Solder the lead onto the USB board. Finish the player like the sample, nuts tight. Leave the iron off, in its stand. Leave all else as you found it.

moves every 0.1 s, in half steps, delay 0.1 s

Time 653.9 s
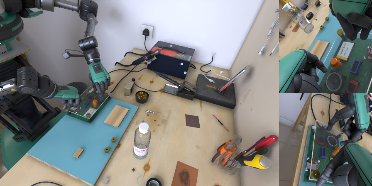C540 R439627366500600500566500575000t511562614i522527613m506549570r490542557l478540552e346597326 L461627390500600500446500584032t515486625i515422626m506457574r490460566l478461560e434566494

Rt504466509m500497501r500499504 Li500499500
Rt506476505i496531507m500498501
Rt503488502m500498500r500500502l500500502
Rt501495500i499505500m500499501r500500502 Li500498500
Rr500500502
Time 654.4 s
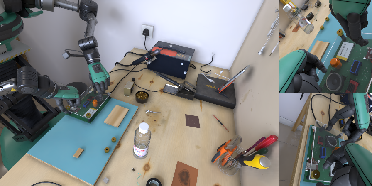C540 R439627366500600500566500575020t515523625i515572625m506544574r490541563l479539559e346597326 L461627390500600500446500584032t515486624i515422626m506457574r490460566l478461560e434566494

Rr500500502
Lt500499500
Rr500499501
Rr500499501
hold
Li500498499
hold
Li500498500
Li500500501
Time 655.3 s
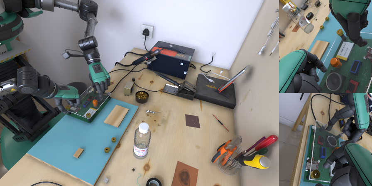C540 R439627366500600500566500575021t515522624i515572625m506544574r490540566l479539560e346597326 L461628390500600500446499584032t515486624i515420625m506457574r490460566l478461560e434566494

hold
Li500501500
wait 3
R502500499500486500500 Lt500498500
R502500499500472500500
R502500499500464500500
